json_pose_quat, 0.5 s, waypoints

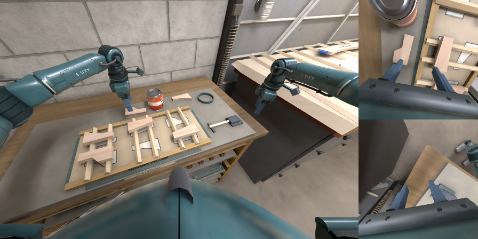R 575 -399 86, 1 0 -100, -90 45 -1, 53. L 558 234 130, 0 -1 -100, -95 -31 0, 75. Base. Head 0 46. Camera 110 0 484, 69 0 -72, 0 -100 0
{"right": {"position": [0.575, -0.399, 0.086], "rotation": [0.003, -0.526, 0.850, -0.002], "gripper": 0.053}, "left": {"position": [0.558, 0.234, 0.130], "rotation": [0.003, 0.810, -0.587, 0.003], "gripper": 0.075}, "base": [0.000, 0.000, 0.000], "head": [0.000, 0.803]}

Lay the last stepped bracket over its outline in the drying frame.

{"left": {"position": [0.612, 0.272, 0.086], "rotation": [0.001, 0.796, -0.606, 0.004]}, "head": [0.001, 0.801]}
